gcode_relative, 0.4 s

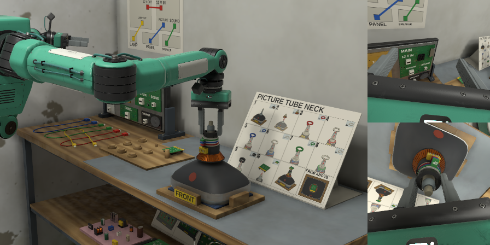R 506 -578 211, 1 0 -100, -56 83 0, 43. L 556 259 398, 85 -52 -10, -52 -85 -2, 110. Base. Camera -538 -1754 637, 61 76 -25, 78 -62 0

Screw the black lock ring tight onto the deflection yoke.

T1 G91 G1 X0.0 Y0.0 Z0.0 A0.0 B0.0 C0.0 S57.2
